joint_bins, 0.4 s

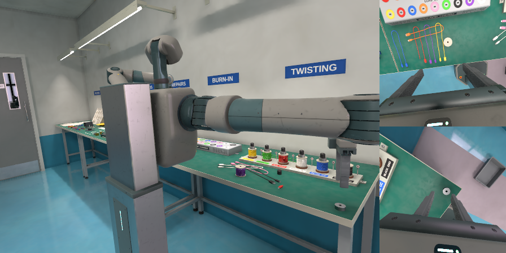R joints 77 91 -80 116 -92 87 -89, 417 -558 102, 1 -1 -100, -91 -41 0, 54. L joints -9 119 16 120 117 -81 34, 430 447 283, 0 0 -100, 0 -100 0, 128. Torso joints 662. Base. Camera -482 -752 456, 66 73 -16, 73 -68 -6

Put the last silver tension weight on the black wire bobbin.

115 129 119 128 119 108 129 108 128 128 128 128 128 128 128 255 128 128 128 128
